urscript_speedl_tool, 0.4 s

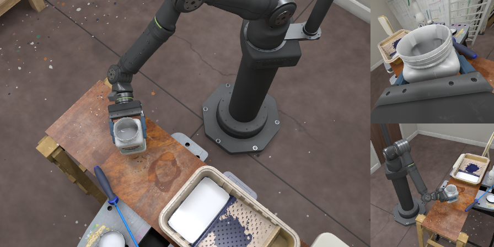R -179 1226 465, 18 26 -95, -98 5 -17, 93. Camera 1350, 1 92 39, 100 -1 0

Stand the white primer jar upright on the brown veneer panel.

speedl(in_tool([-0.068, 0.166, -0.138, -0.02, 0.00, -0.07]), a=5)
rq_move(62)
